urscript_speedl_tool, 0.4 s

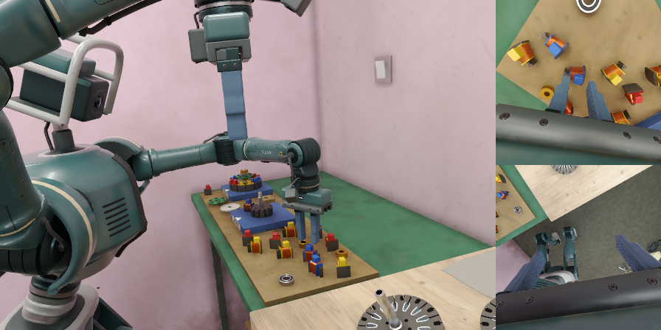R -19 55 469, 0 100 0, 3 0 -100, 110. L 109 390 845, 0 100 1, -74 -1 67, 27. Base. Camera 465, -2 23 97, 100 10 0

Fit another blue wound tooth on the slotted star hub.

speedl(in_tool([0.000, 0.000, 0.000, 0.00, 0.00, 0.00]), a=5) # right
rq_move(0) # right
speedl(in_tool([-0.002, -0.001, 0.022, 0.00, 0.00, 0.00]), a=5) # left
rq_move(192) # left
set_base([0.000, 0.000, 0.000])
